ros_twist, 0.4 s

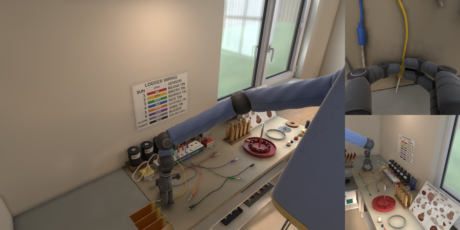R 640 285 2, 1 8 -100, -98 20 0, 3, tips 0 -15 158, 15 11 159, -15 11 160. Base. Camera -91 650 937, 76 -45 -46, -52 -85 -3

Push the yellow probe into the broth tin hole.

twist: {linear: {x: 0.001, y: -0.003, z: 0.025}, angular: {x: 0.00, y: 0.00, z: 0.00}}
gripper: {position: 0.000}
thumb: {thumb_x: 0.000, thumb_y: 0.011, thumb_z: -0.007}
index: {index_x: 0.000, index_y: -0.011, index_z: -0.006}
middle: {middle_x: 0.000, middle_y: -0.009, middle_z: -0.006}
cmd_vel: {linear: {x: 0.000, y: 0.000}, angular: {z: 0.000}}
